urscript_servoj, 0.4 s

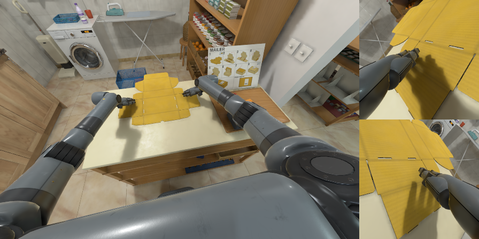R joints 49 30 -42 44 68 -50 -25, 714 -252 841, -9 -6 -99, 82 56 -11, 29, tips 58 103 74, 33 143 96, 6 153 101, -22 144 97. L joints 44 28 -36 51 52 -49 -10, 714 238 839, -8 4 -100, -90 42 9, 28, tips 58 -103 74, 33 -143 96, 6 -153 101, -22 -144 97. Torso joints 745. Base. Head -12 55. Camera 120 -15 1489, 56 -12 -82, -21 -98 0
servoj([0.8616, 0.5203, -0.7260, 0.7737, 1.1810, -0.8660, -0.4431]) # right
rq_move(179) # right
set_thumb([0.058, 0.103, 0.074]) # right
set_index([0.033, 0.143, 0.096]) # right
set_middle([0.006, 0.153, 0.101]) # right
set_ring([-0.022, 0.144, 0.097]) # right
servoj([0.7655, 0.4831, -0.6276, 0.8927, 0.9154, -0.8516, -0.1673]) # left
rq_move(180) # left
set_thumb([0.058, -0.103, 0.074]) # left
set_index([0.033, -0.143, 0.096]) # left
set_middle([0.006, -0.153, 0.101]) # left
set_ring([-0.022, -0.144, 0.097]) # left
set_torso([0.745])
set_base([0.000, 0.000, 0.0000])
set_head([-0.2088, 0.9586])

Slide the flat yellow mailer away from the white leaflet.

servoj([0.8716, 0.5098, -0.7316, 0.7475, 1.1853, -0.8735, -0.4529]) # right
rq_move(186) # right
set_middle([0.006, 0.149, 0.106]) # right
servoj([0.7773, 0.4753, -0.6321, 0.8681, 0.9243, -0.8583, -0.1775]) # left
rq_move(184) # left
set_middle([0.006, -0.149, 0.105]) # left
set_ring([-0.022, -0.143, 0.098]) # left
set_base([-0.015, 0.000, 0.0000])
set_head([-0.2118, 0.9568])
